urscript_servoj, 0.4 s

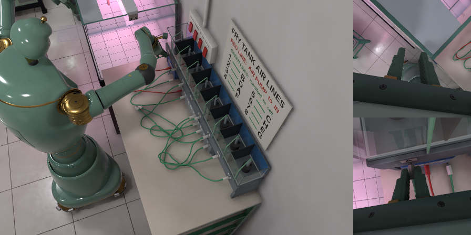R joints 97 18 -99 69 86 -91 113, 678 -159 131, 49 -24 -84, -47 -88 -2, 11. L joints 122 53 -74 116 151 -134 115, 433 237 383, 35 0 -94, 1 -100 0, 26. Torso joints 316. Base. Camera -192 -944 1351, 41 33 -85, 64 -77 2
servoj([1.6966, 0.3164, -1.7256, 1.2080, 1.5034, -1.5798, 1.9743]) # right
rq_move(230) # right
servoj([2.1308, 0.9284, -1.2887, 2.0330, 2.6273, -2.3448, 2.0150]) # left
rq_move(194) # left
set_torso([0.316])
set_base([0.000, 0.000, 0.0000])

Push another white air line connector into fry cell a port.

servoj([1.6897, 0.3094, -1.7205, 1.1695, 1.4816, -1.5560, 1.9411]) # right
rq_move(255) # right
servoj([2.1273, 0.9245, -1.2892, 2.0278, 2.6238, -2.3449, 2.0127]) # left
set_base([0.000, 0.000, 0.0001])
